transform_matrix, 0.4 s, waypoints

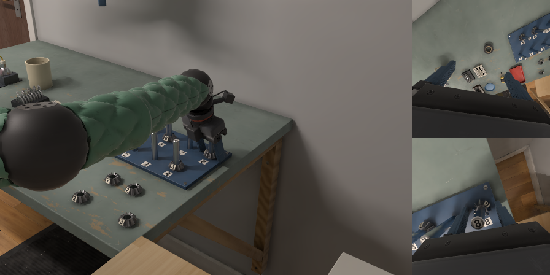R 945 65 25, 26 17 -95, 52 -85 0, 59. L 703 456 344, 0 0 -100, 0 -100 0, 110. Camera 688 -911 625, 21 85 -48, 97 -23 3
right matrix: 0.810 0.525 0.262 0.945 0.498 -0.851 0.165 0.065 0.310 -0.003 -0.951 0.025; gripper: 0.059
left matrix: 1.000 0.001 -0.002 0.703 0.001 -1.000 -0.002 0.456 -0.002 0.002 -1.000 0.344; gripper: 0.110

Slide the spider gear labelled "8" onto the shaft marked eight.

right matrix: 0.810 0.524 0.262 0.945 0.497 -0.852 0.165 0.065 0.310 -0.003 -0.951 0.105
left matrix: 1.000 0.001 -0.001 0.704 0.001 -1.000 -0.001 0.456 -0.001 0.001 -1.000 0.344
